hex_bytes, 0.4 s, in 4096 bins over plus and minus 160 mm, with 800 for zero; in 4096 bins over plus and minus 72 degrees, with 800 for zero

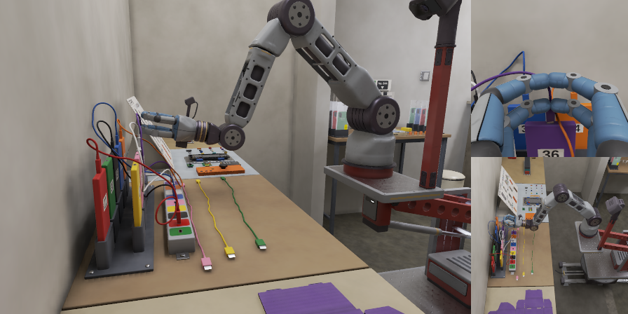R -255 93 889, -95 -20 -23, -23 0 97, 0, tips 18 -6 131, 18 5 132, -18 8 131, -18 -7 131. Base. Camera 310, 0 21 98, 100 0 0

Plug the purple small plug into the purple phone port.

7847F77E5800800800FFF800800800800800800800800800800800800800800800
